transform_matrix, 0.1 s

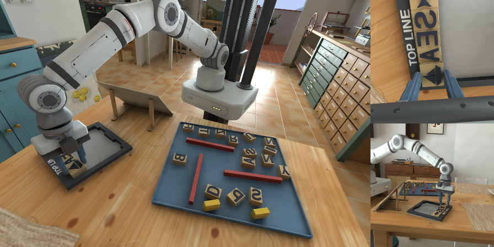R 761 -45 43, 0 0 -100, -100 4 0, 41. Base. Camera 865 386 460, -68 -43 -59, -58 81 8
matrix: -0.037 -0.999 0.004 0.761 -0.999 0.037 0.001 -0.045 -0.001 -0.004 -1.000 0.043; gripper: 0.041
base: 0.000 0.000 0.000

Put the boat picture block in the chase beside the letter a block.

matrix: -0.037 -0.999 0.003 0.762 -0.999 0.037 -0.001 -0.046 0.001 -0.003 -1.000 0.036; gripper: 0.031
